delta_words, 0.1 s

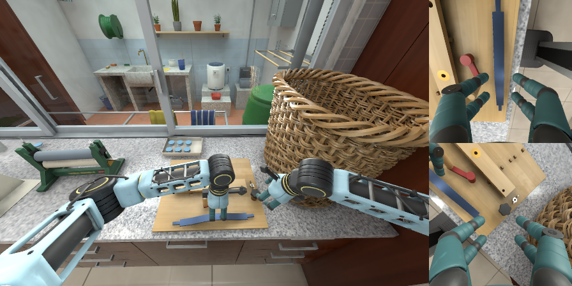R 191 469 279, -15 91 38, 65 -20 73, 49, tips 19 -33 131, 19 33 131, -19 33 131, -19 -33 131. L 5 520 242, -5 100 -1, 7 -1 -100, 38, tips 19 27 131, 19 -27 131, -19 -27 131, -19 27 131. Base. Camera 630, 0 65 76, 100 0 0

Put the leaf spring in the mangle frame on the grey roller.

R right 0 open 1t500500500i500501500m500500500r500500500 L right 1 down 9 away 2 open 1t500500500i500500500m500500500r500500500 B500500500
